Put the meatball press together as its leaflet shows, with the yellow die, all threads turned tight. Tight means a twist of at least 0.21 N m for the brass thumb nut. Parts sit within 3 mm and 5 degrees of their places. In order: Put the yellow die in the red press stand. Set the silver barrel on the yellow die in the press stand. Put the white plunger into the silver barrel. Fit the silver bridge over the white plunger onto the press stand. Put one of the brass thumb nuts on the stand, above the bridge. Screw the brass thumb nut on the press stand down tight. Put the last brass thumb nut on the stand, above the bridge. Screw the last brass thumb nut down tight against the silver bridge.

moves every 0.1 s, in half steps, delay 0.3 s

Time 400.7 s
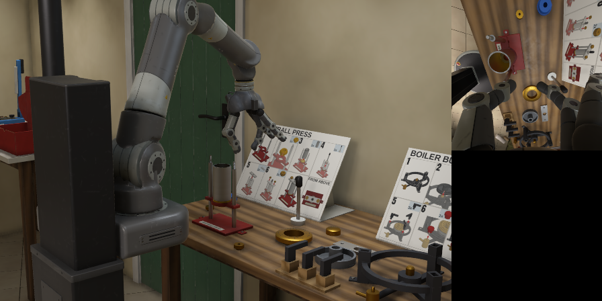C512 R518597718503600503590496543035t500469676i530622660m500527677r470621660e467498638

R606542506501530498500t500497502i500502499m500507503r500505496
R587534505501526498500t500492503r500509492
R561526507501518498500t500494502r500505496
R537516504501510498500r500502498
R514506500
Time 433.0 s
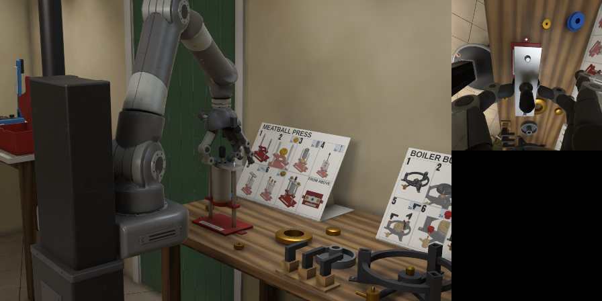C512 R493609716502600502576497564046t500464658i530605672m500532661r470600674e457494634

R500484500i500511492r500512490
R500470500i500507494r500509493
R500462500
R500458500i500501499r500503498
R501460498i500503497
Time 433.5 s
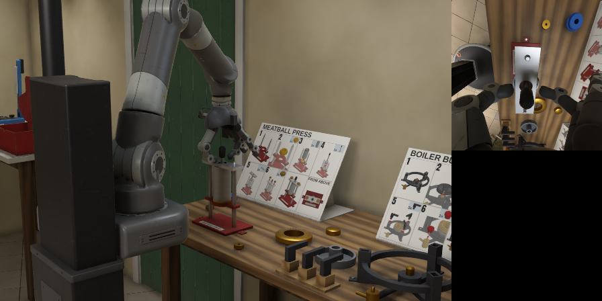C512 R493606716502600502576497564046t500464658i530624658m500533660r470622659e456494633

R501476498
hold
hold
Rt500500501
Rt500494508i500499501m500507507
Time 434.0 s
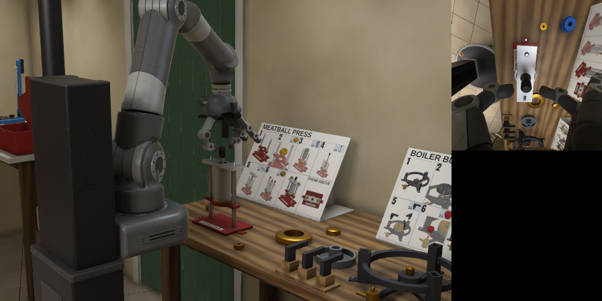C512 R493598716502600502576497564046t500464657i530622659m500533660r470625657e455492630

Rt500477518i500488509m500524517
Rt500456519i500481513m500544518
Rt500456513i500473516m500548511
Rt500463502i500478511m500533502
Rm500516498
Rm500504499
Rt500497499
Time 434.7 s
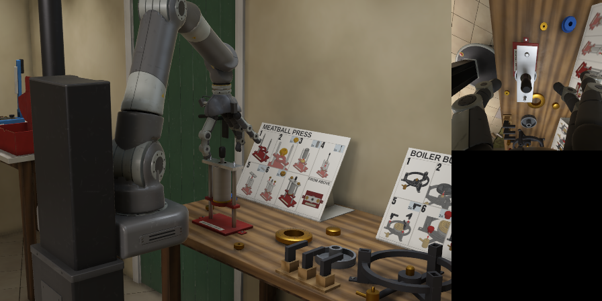C512 R493598716502600502576497564138t500421679i530600674m500582680r470625657e455492630

R499498502t500502499i500495500m500496500
R498488506500496500500t500511499i500487500m500488500
R497476510500486500500i500488500m500488500
R497462522500470500500t500510500i500488500m500489500
R493454534498456499500t500508500i500488500m500489500
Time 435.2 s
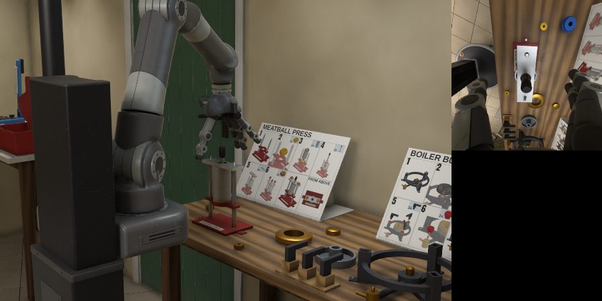C512 R493598717502600502576497565153t500410676i530588678m500588678r470625657e455492630

R490460545498444499500t500508500i500488500m500489500
R487470552498434499500t500507500i500488500m500489500
R490478556498430499500t500507500i500488500m500489500e508522540
R490484556498428499500t500507500i500488500m500489500
R487492557498428499500t500508500i500488500m500489500
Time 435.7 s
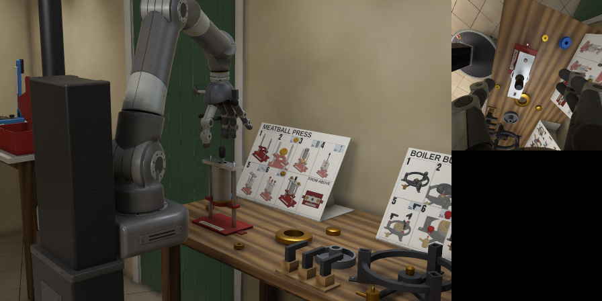C512 R491588725501600502546498589121t500425676i530567678m500569678r470625657e457495635

R488500555499428502500t500509500i500488500m500489500
R487520552499432502500t500510500i500488500m500489500
R490542549500438500500t500510500i500488500m500488500
R490568542500448500500t500510499i500488500m500488500
R493590534500456500500t500510500i500488500m500488500
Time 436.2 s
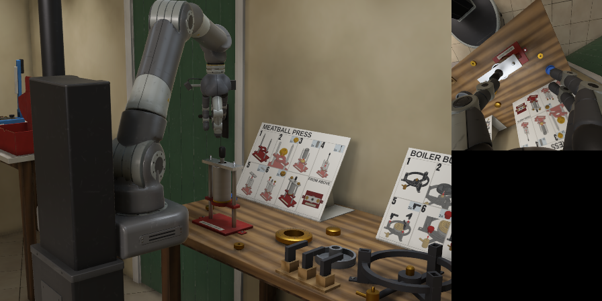C512 R487585741500600501479499598095t500435676i530550678m500553678r470625657e462503647

R494608530502462501500t500510500i500488500m500488500
R494614525503468500500t500511500i500495500m500488500
R494614523503470500500t500511500i500495500m500494500
R494612523502470501500t500512500i500497500m500495500
R495606521500474500500t500512500
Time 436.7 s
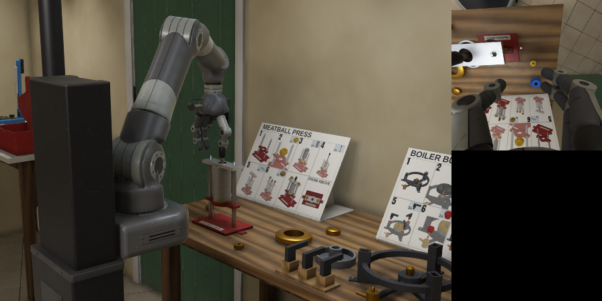C512 R485608751500600500438500579064t500448676i530533678m500535678r470625657e467514659

R496596519501476498500t500512500
R494576515503480500500t500504499i500496499m500496499r500499500
R496560512502484501500t500512496i500489497m500489497r500497503
R499544509502488501500t500503499i500499499m500498499r500500499
R498532506503492500500t500512497i500494498m500494498r500497503
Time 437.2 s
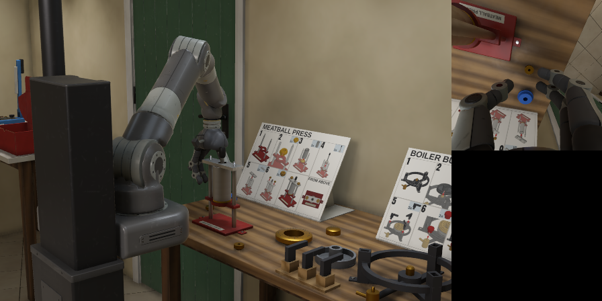C512 R484637757500600499420500560041t500464676i530529678m500529678r470625657e471527669

R498516503501496498500t500500502i500506502m500506502r500501499
Rr500504496
Rt500496502r500504496
Rm500503500r500503497
R501500498r500504496
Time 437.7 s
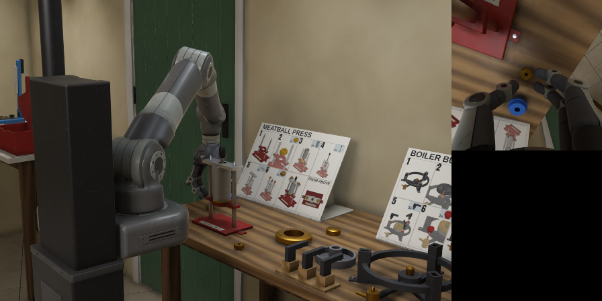C512 R483646759500600500415500553029t500472675i530525677m500524677r470621660e472532672

Rr500503497
R500502500
R500504500
R502512501
R502522501r500503497
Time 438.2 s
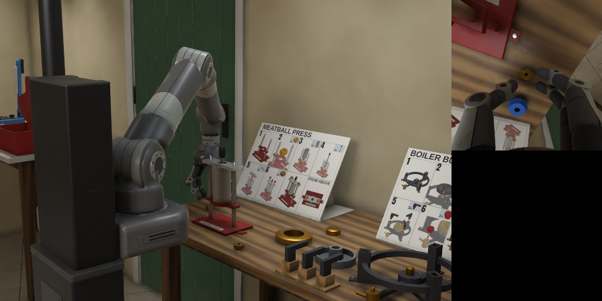C512 R483646759500600500415500553036t500470676i530528678m500529678r470621660e472532672

R500530500
R498534499
R500530500r500503497
R500524500
R501516498r500503497
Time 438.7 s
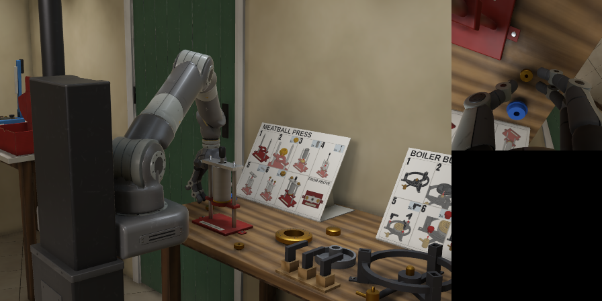C512 R483652759500600500415500553036t500470676i530528678m500529678r470619662e472535673

Rr500503497
Rr500503497
hold
Rr500505496
Rt500505500i500495500m500495500r500509492
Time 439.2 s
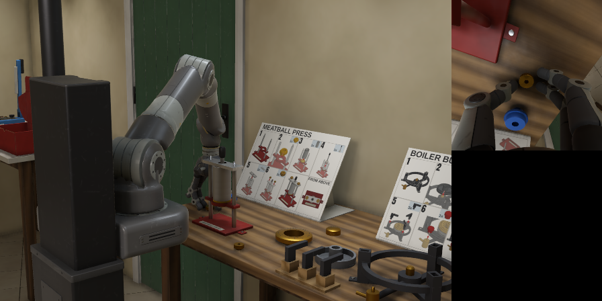C512 R483656759500600500415500553036t500470676i530528678m500529678r470616664e473537674

hold
Rt500505500i500495500
Rt500505500i500495500m500495500
Rt500505500i500495500m500495500
Rt500505500i500495500
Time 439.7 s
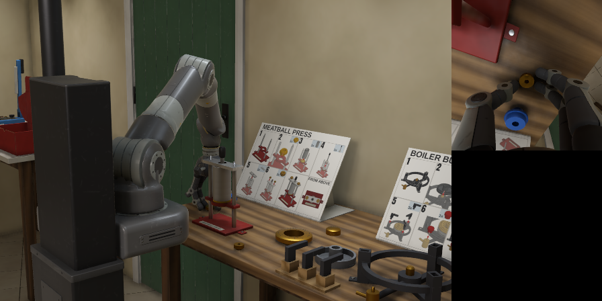C512 R483656759500600500415500553028t500474676i530524678m500525678r470620661e473537674

Rt500502500i500495500m500495500
Rt500499500i500495500m500501500
Ri500495500
Ri500494500
R500500500t500507497i500496498m500494498r500504496
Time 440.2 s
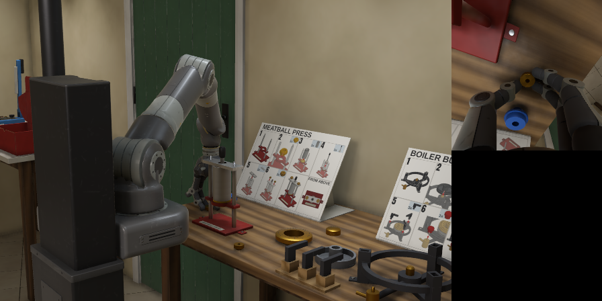C512 R483656759500600500415500553019t500477676i530517678m500520678r470620661e473537674

Rt500519493i500489495m500484495r500501499
Rt500530486i500481490m500477491r500498502
Rt500529486i500478489m500478491r500495504
R500496500t500523490i500481492m500481493r500493505
R500492500t500518492i500484493m500484494r500492505
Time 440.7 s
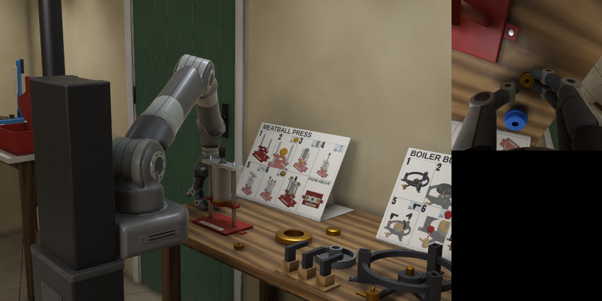C512 R483656759500600500415500553014t500480675i530514678m500517677r470617663e473537674

R500482500r500493504
R500468500r500493505
R501454498r500492505
R500444497t500521491i500482492m500482493
R500442500t500524489i500480490m500479491r500499500
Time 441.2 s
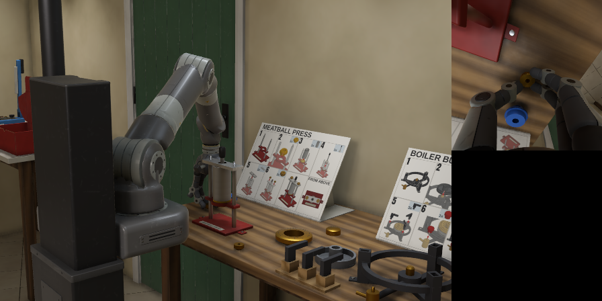C512 R483653759500600500415500553013t500481674i530514678m500518677r470608670e472535673

R500448500t500527487i500477489m500477490r500499500
R500464500r500498500
Rr500496502
Rr500495502
Rr500495502
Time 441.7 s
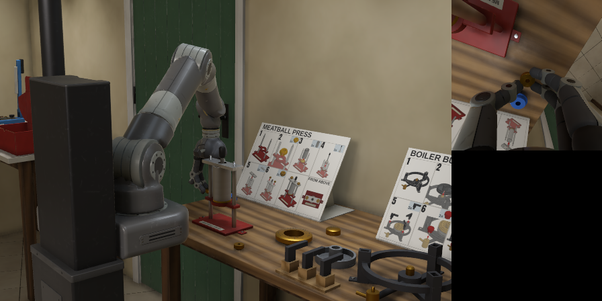C512 R483639759500600500415500553013t500481674i530514677m500517677r470601674e471529670

hold
R502492497
R503480492500504500500
R506456485500510500500
R510432475500518500500
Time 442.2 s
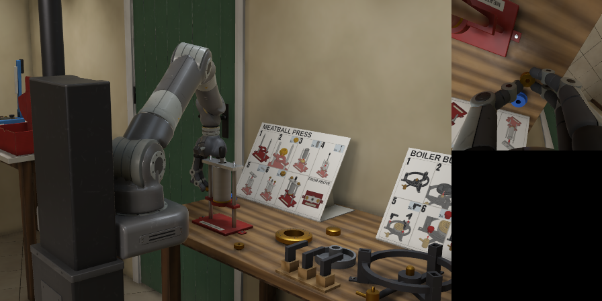C512 R483638759500600500415500553013t500481674i530514677m500517677r470595676e471528669

R516410467500522500500
R518396461500526500500
R518390457500528500500
R519390452500532500500
R523398443499538502500
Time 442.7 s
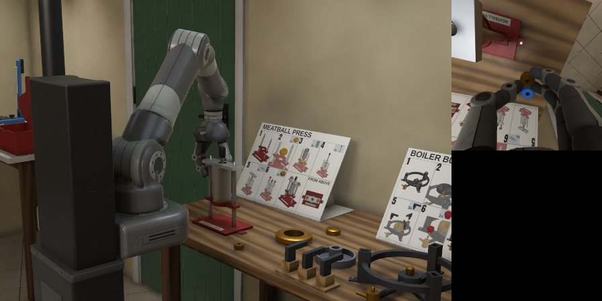C512 R487619752500600501426500567013t500481674i530514677m500517677r470595676e469516660

R529408435499544502500
R533420423500552500500
R537432413498558499500
R540448406499564502500
R543468401499568502500
